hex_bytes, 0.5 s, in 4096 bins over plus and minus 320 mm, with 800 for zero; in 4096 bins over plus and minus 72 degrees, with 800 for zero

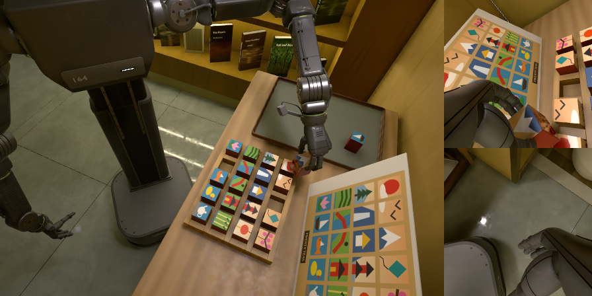R -561 1059 366, 48 61 63, -26 78 -57, 81, tips 13 -10 103, 18 89 104, 3 90 105, -11 90 102, -24 88 86. L 266 611 409, 1 100 1, -30 -1 95, 39, tips 13 -13 104, 19 -65 106, 5 -65 105, -9 -35 47, -18 -35 43. Base. Camera 1608, 4 81 59, 100 -4 0

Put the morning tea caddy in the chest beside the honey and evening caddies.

80080080080080080000080080080080080080080080080080080080080080080099C68E80580F804B66B36800800800800800800800800800800800800800800800800800800
